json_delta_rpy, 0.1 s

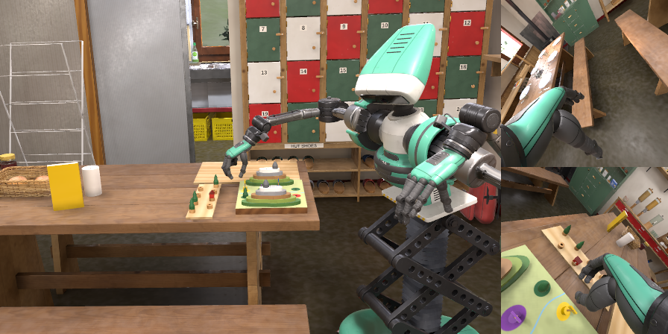R 546 -426 98, 5 -3 -100, 100 1 5, 24, tips 15 27 124, 24 66 125, 6 66 126, -10 41 62, -22 40 55. L 373 544 285, -1 0 -100, -100 0 1, 96, tips 15 12 123, 21 -106 124, 4 -106 125, -13 -107 122, -28 -104 102. Base. Camera 987 1407 693, -25 -92 -29, -96 27 -3

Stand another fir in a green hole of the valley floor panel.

{"right": {"position": {"x": 9.9, "y": -26.3, "z": 0.9}, "rotation": {"roll": 0.4, "pitch": -0.1, "yaw": -0.4}, "little": {"little_x": 0.2, "little_y": -0.5, "little_z": 1.0}}}
